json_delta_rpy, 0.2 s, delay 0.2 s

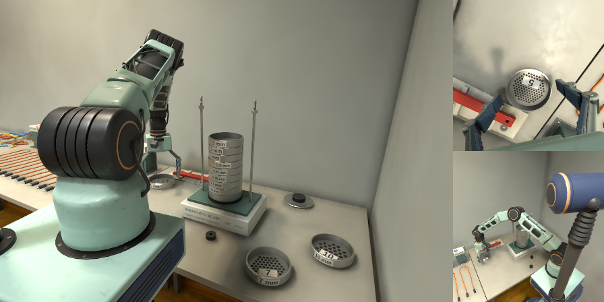R 576 274 38, 0 0 -100, -62 78 0, 126. Base. Camera -240 -299 465, 90 31 -31, 33 -94 2

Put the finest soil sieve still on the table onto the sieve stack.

{"arm": {"position": {"x": 0.1, "y": -0.7, "z": -1.2}}}
